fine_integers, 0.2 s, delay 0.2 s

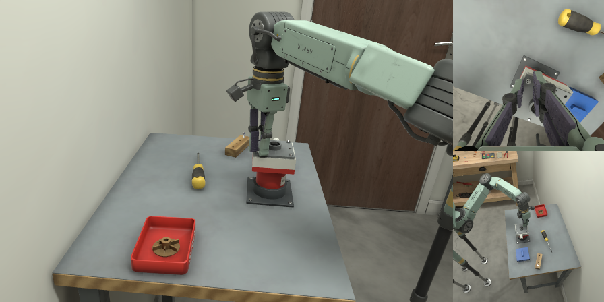R 662 -96 139, 0 0 -100, 26 -96 0, 15. Base. Camera 820 630 473, -10 -90 -43, -100 9 4
66245,-9583,13889,-31122,-4164,-70,1477,0,0,0

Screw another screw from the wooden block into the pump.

66697,-10005,13866,-25541,-18206,-37,1482,-11,11,3
